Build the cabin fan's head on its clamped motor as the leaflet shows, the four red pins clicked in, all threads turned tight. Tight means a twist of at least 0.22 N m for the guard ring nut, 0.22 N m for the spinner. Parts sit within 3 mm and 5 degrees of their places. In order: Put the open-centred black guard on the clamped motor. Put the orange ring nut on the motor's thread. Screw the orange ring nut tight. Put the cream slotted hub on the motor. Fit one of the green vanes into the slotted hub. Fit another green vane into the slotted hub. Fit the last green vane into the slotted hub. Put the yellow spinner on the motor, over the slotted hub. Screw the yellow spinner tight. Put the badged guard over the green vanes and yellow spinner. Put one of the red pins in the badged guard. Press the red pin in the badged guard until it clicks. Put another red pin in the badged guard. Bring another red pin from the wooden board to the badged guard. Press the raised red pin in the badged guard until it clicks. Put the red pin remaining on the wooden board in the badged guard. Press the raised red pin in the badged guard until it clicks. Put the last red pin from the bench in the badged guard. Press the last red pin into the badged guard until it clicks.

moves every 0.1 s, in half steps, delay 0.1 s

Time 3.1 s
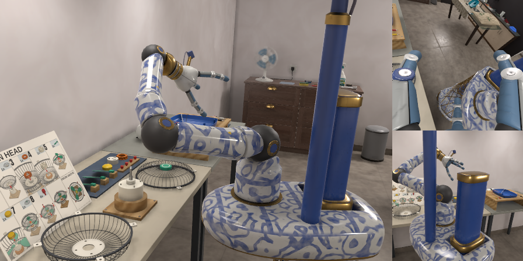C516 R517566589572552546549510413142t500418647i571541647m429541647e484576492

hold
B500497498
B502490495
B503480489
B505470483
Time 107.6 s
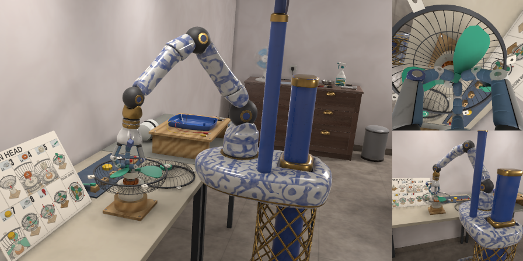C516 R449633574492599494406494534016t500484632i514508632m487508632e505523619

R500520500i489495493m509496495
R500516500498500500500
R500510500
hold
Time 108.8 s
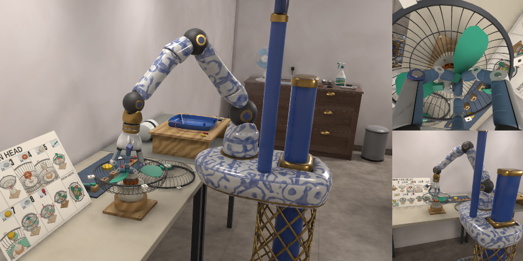C516 R449638575492599494408495539016t500484632i513510632m487509632e504524618

R496500502500520500500t500505497i493494494m507496496
R498500502500512500500t500502499i497498498m502499499
Rt500499500i501500500m499500500
Ri501501500m499501500
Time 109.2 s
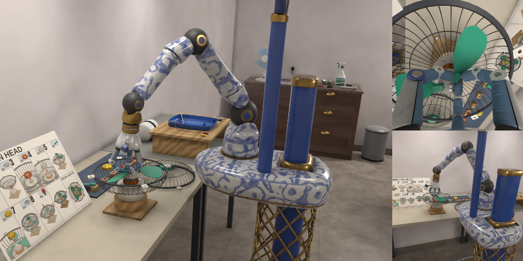C516 R448638575491599495413495550016t500484632i513510632m487509632e504524617

Rt500498500i502501500m498501500
R500498500t500497500i503502500m497501500
R500494500t500496500i503502500m496502500
R500482500i503501500m496502500
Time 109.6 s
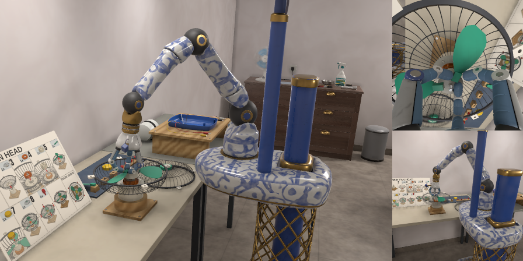C516 R448637575491599495413495550021t500481632i515511632m485510632e504524617

R500468500
R500460502t500498500i503500500m497501500
R494458506498504502500
R474456524491522513500
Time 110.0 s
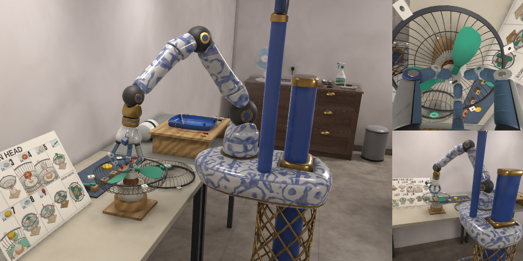C516 R448631575491599495414495550028t500478632i518512632m481512632e507522618

R453458545484542525500
R436468565476556534500
R427480571470564536500
R419496576468570530500
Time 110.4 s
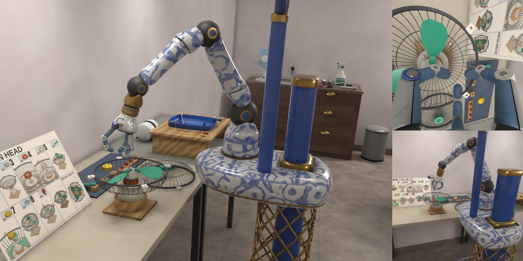C516 R436623586469594488436489576030t500477632i519512632m480512632e514517622

R417508578471572518500
R417522574481570489500
R421536568489568461500e408560500
R432556557494566446500
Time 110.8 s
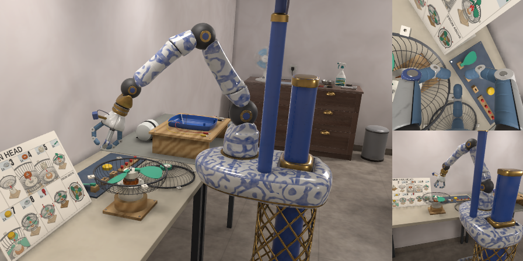C516 R419626601461592492483502599030t500477632i519512632m480512632e510520623

R445570546496562446500
R466576526501548456500
R481578513504532468500
R492574505503516484500
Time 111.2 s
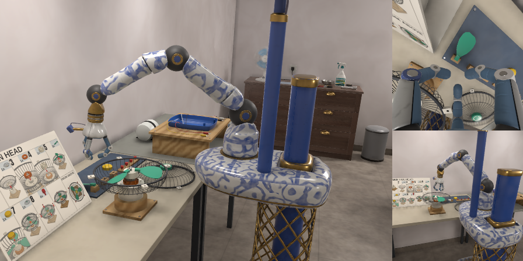C516 R410641610496600499525502597030t500477632i519512632m480512632e487540622

R498568502
R500560500
R500554500
R500540500
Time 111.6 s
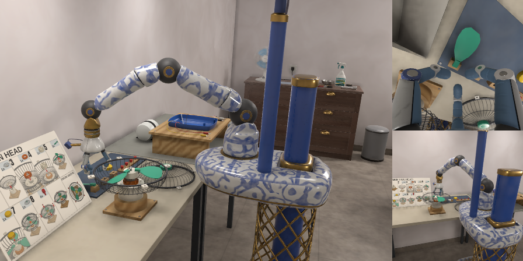C516 R409655610501600500529500596030t500477632i519512632m480512632e480552620

R500522500
R500510500
hold
hold
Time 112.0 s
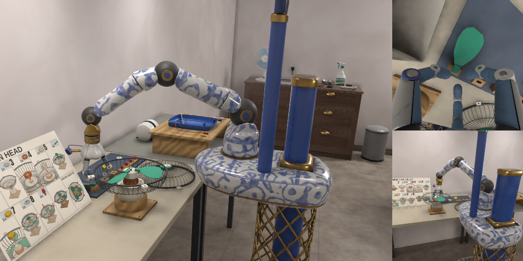C516 R409660610500600500529500596030t500477632i519512632m480512632e478555620

R500500500
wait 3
R500520500
R500540500t500503500i498499500m502498500
R500540500500502500500t500506500i496497500m504497500
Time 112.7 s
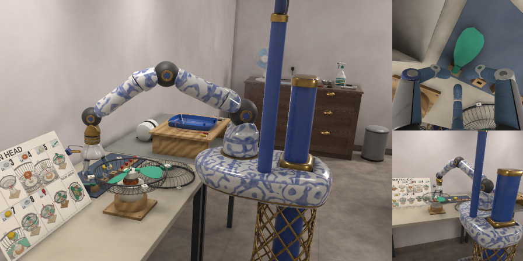C516 R409662610500600500529500596030t500477632i519512632m480512632e478556620

R500526500
R502512500i496497500m504498500
R500502500t500500501i496498500m504498500
Rt500498500i496498500m504498500
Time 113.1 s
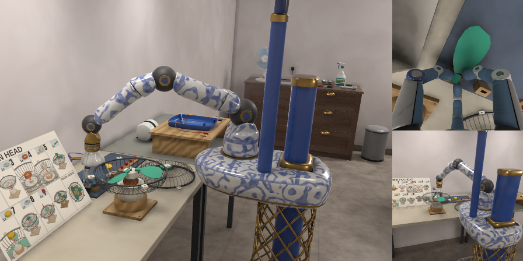C516 R409668610500600500530500595020t500483632i516509632m484509632e476560619

Rt500498500i500500501m502499500
Rt500503498i497498498m504498497
Rt500506497i493496495m507496494
Rt500508495i490494492m510494492
Rt500507496i491495493
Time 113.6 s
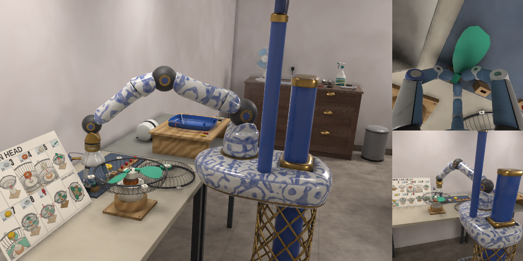C516 R409668610500600500530500595017t500483632i514508632m486508632e476560619

R500498500i491495494
hold
hold
hold
R500490500
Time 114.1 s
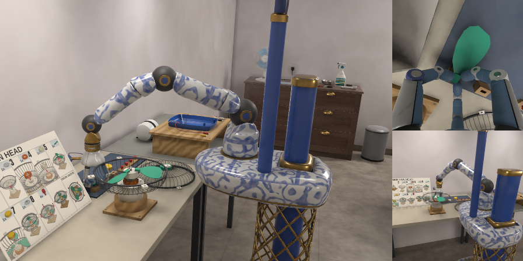C516 R409668610500600500530500595016t500483631i513508631m486508632e476560619

R500478500
R500460500
R502446500
R502444500
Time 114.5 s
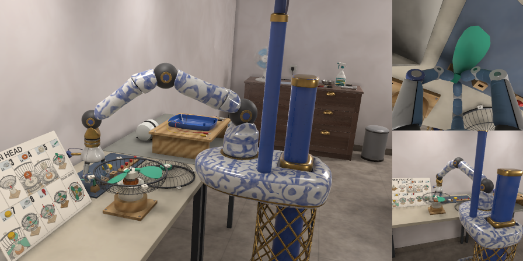C516 R409662610500600500530500595016t500483631i513508631m486508632e477557619

R500454500
R498474500
hold
hold
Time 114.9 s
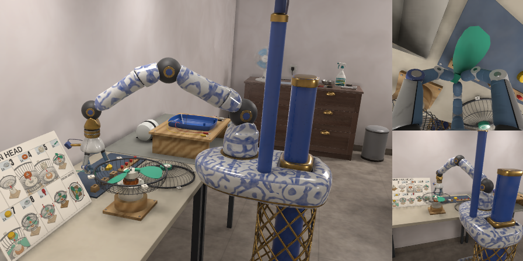C516 R409654610500600500530500595016t500483631i513508631m486508632e480552619

hold
R500478500
R500456500
R502446500
R504442500498502504500
